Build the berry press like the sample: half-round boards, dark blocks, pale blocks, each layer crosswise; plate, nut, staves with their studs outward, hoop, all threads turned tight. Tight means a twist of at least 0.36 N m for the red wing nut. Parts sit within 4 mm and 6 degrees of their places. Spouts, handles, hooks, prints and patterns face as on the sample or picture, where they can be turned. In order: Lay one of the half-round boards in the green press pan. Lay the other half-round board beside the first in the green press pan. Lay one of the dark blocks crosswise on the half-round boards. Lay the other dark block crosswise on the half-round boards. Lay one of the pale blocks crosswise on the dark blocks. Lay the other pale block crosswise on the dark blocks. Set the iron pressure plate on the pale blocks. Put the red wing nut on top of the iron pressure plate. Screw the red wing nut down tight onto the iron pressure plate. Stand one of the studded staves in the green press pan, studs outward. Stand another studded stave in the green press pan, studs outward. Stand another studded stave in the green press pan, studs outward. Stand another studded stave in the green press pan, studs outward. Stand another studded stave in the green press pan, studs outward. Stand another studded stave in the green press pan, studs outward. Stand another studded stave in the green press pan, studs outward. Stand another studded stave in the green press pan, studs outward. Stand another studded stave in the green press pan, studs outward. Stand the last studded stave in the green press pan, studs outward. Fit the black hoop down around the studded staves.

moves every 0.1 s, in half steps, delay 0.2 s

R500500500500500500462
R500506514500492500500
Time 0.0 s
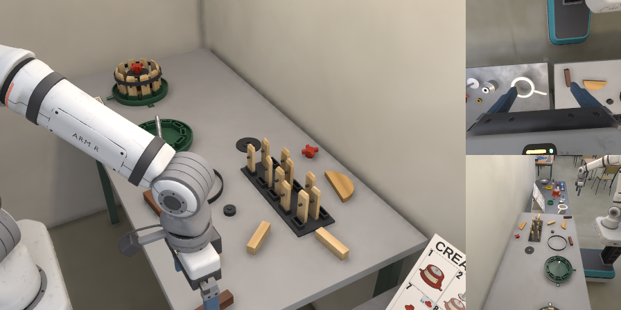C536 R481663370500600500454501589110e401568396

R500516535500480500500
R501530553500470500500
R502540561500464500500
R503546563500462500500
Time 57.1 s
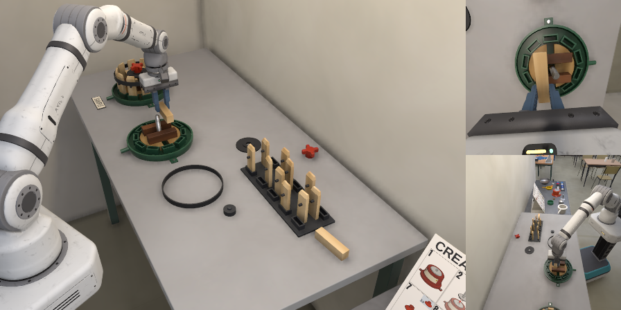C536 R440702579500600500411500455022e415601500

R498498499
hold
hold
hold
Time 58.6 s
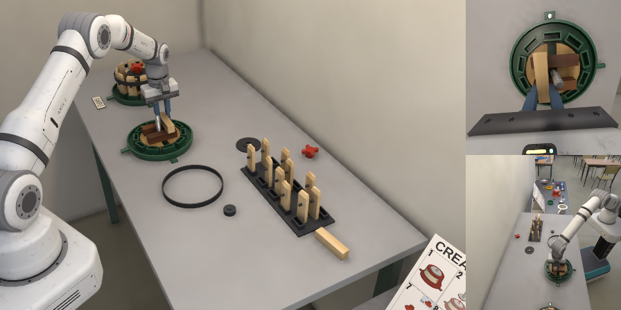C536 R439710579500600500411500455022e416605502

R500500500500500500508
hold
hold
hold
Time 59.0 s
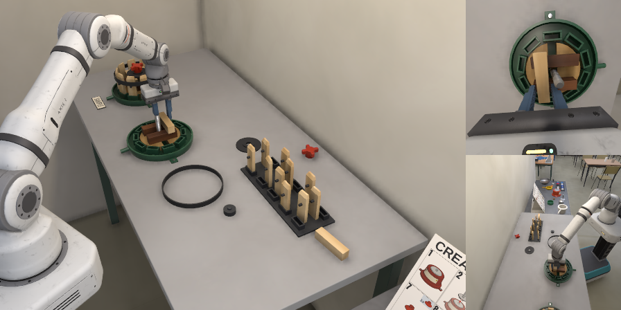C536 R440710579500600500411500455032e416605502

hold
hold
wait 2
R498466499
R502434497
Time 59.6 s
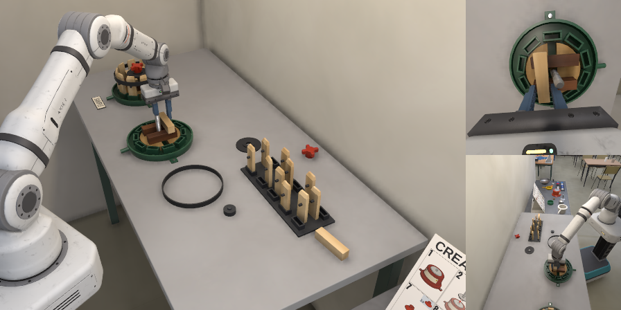C536 R440710579500600500411500455030e416605502

R517422480
R539438458500500500507
R560462436500498500500
R573480424
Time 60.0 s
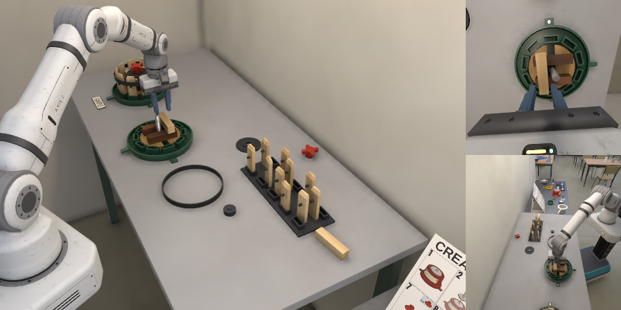C536 R440700577500600500411500455030e416599498

R579492415500496500500
R580496416
R580498413
R580498413498498499500
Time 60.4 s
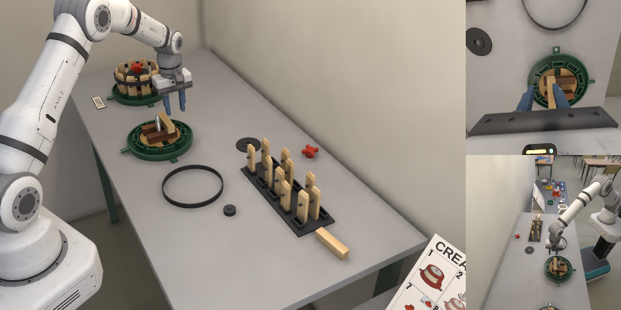C536 R454694563500600501412501453037e422589489

R579498415498496499500
R579498415
R579498415500498500500
R580498413500498500500
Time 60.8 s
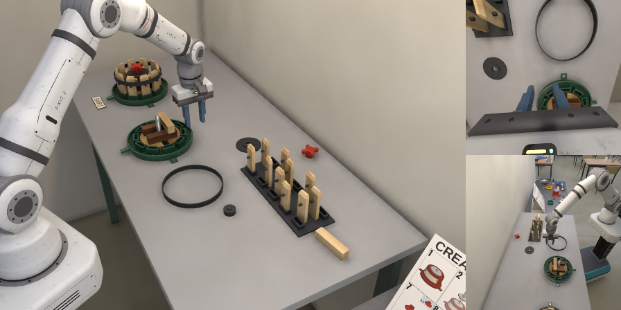C536 R470694545500600500413501451037e430584480

R579498415
R580498416498496499500
R580500416
R580498413
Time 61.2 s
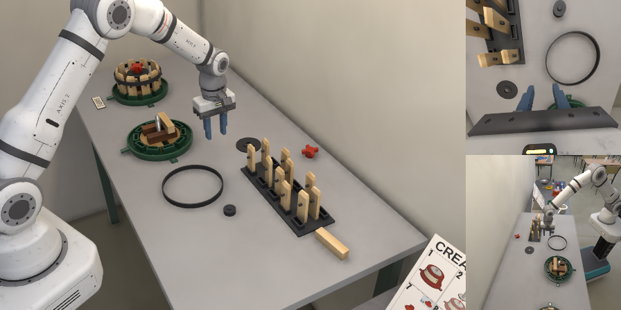C536 R487694528500600501413500450037e438581471

R579498415500498500500
R579498415500496500500
R579500415
R579500415498498499500
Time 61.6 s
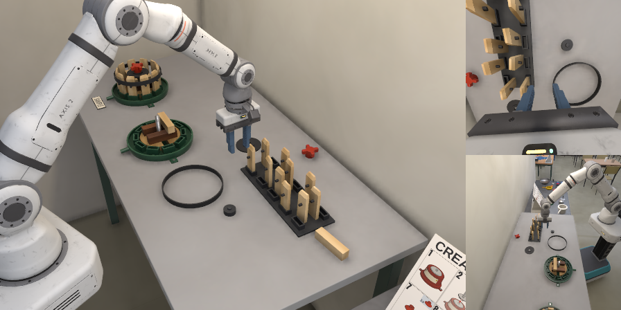C536 R503694511500600500414500448037e446580463

R579498415500498500500
R580498416500496500500
R581498415
R579500415498498499500
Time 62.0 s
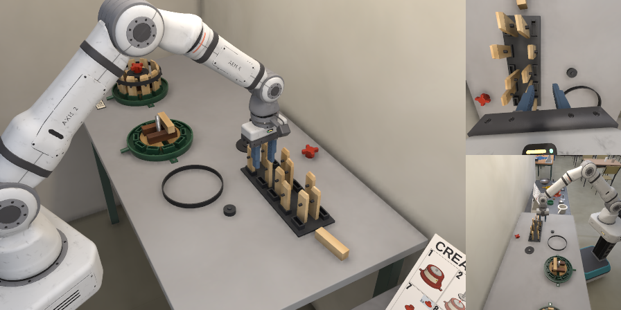C536 R519694493500600500415500447037e454582454

R579500415498498499500
R579506415
R578520417501496498500
R572538422
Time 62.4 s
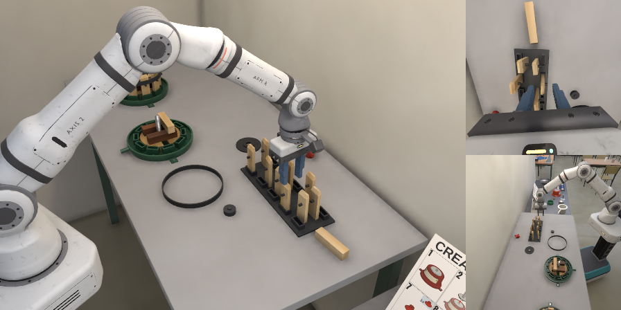C536 R535693476500600500417500445037e463587446

R562560433
R548580448498498499500
R531588467
R515580484
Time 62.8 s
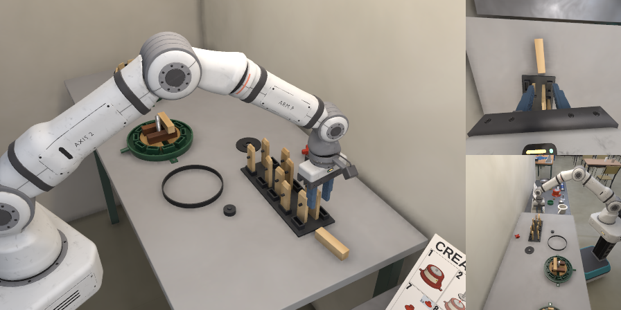C536 R550700460500600500418500443037e472597438

R504548493
R499518497
hold
hold
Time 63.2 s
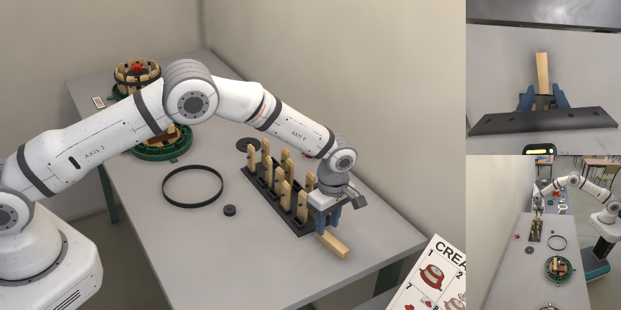C536 R554716455500600499418500443037e478608437

R499516502500502500500
R498534503
R496540502
R499530502
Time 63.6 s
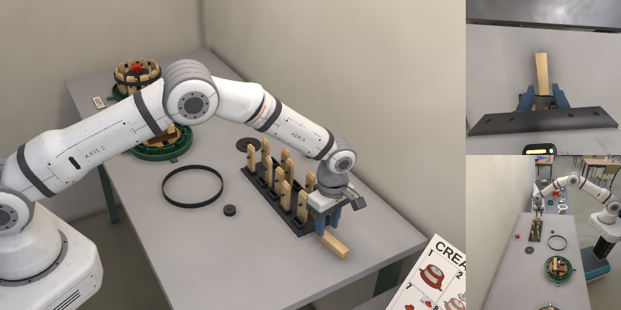C536 R554717455501600500418500443037e479608437

R498516499
R500506500
hold
R500500500500500500477
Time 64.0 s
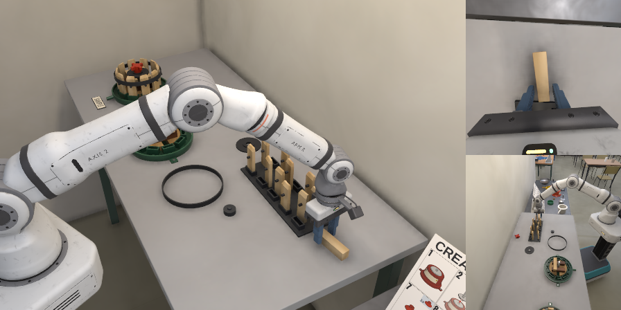C536 R554723456500600500418500443037e480612438

hold
hold
hold
R500500500
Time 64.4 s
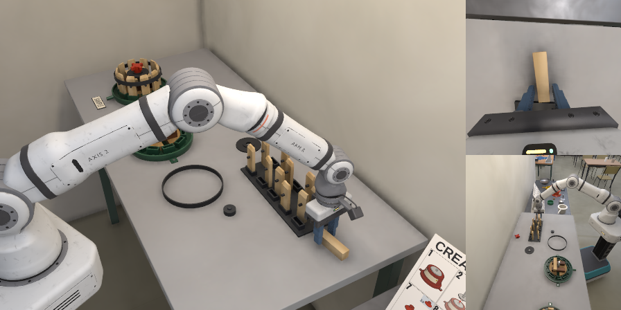C536 R554723456501600500418500443036e480612438

hold
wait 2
R500474500
R500444500
R498410503500500500490
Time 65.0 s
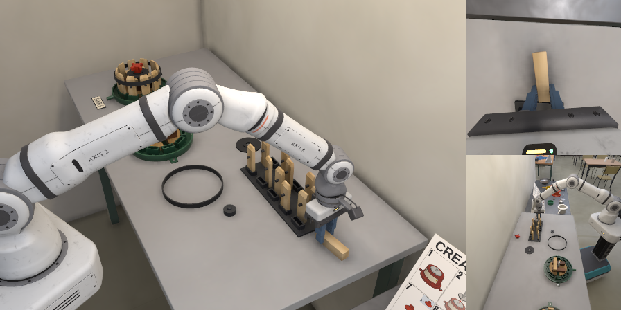C536 R554723456500600500418500443022e480612438

R489394510
R477390521500502500500
R461398534
R443418551
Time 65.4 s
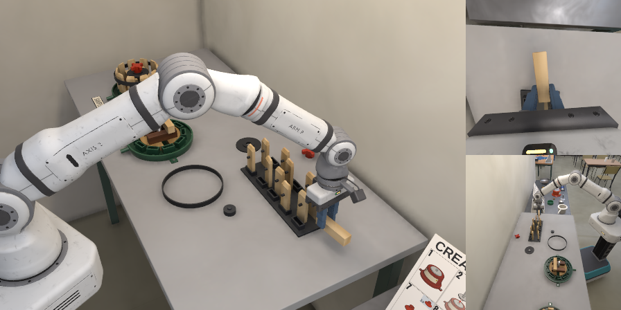C536 R553708457501600500418500443022e476602437

R430438567
R421464575501502503500
R416482579502504501500
R413496579500504500500
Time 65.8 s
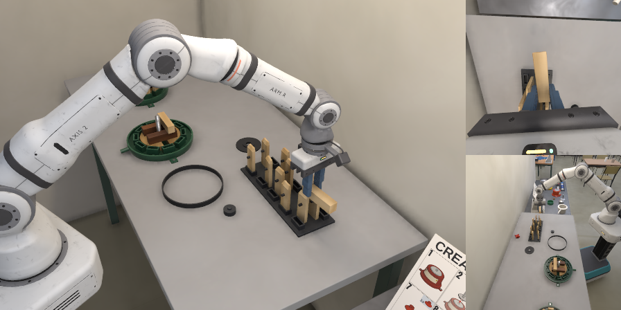C536 R543691466501600500417501444022e465588441

R413498579
R413500579500502500500
R413502579
R411502578501502503500
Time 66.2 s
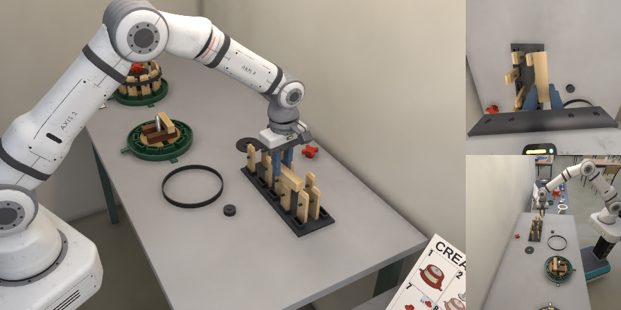C536 R525689482501600499416501446022e455580448

R413502579499502502500
R413500579500504500500
R413500579
R413500579502502501500
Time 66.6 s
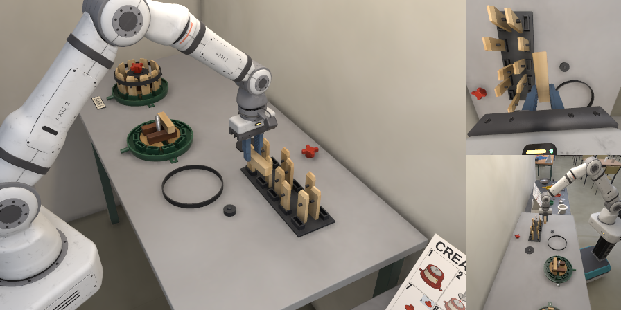C536 R510689497500600500415500447022e446576456

R413502579502502501500
R413502579500504500500
R413500579
R413500579500502500500
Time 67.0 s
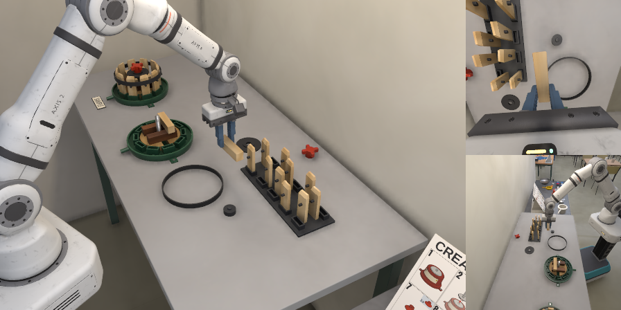C536 R490690515501600500414501449022e438575463

R413502579501502503500
R413502579
R413502579500502500500
R413502579500502500500
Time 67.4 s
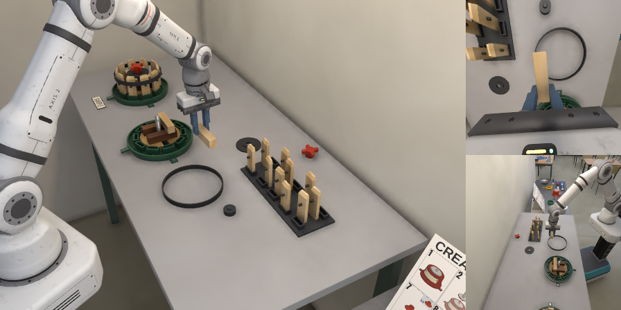C536 R472690531501600500413501451022e429576472

R413502579500504500500
R414500578
R413502579502502501500
R413502579502502501500
